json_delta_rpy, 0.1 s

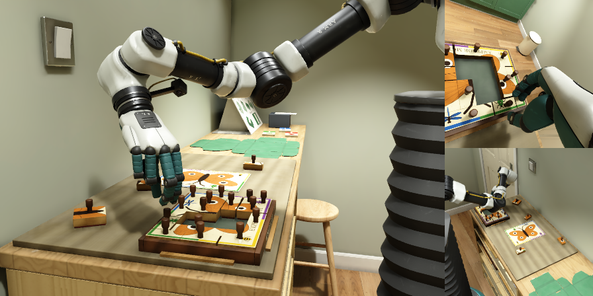R 449 -441 85, -1 3 -100, 37 93 2, 27, tips 15 26 125, 23 68 126, 7 68 126, -10 40 66, -21 40 59. Base. Camera 902 -29 277, -82 -54 -19, -55 84 1

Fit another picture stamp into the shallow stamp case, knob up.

{"arm": {"position": {"x": 1.9, "y": -13.5, "z": 0.2}, "rotation": {"roll": 0.0, "pitch": -0.2, "yaw": -4.6}}}
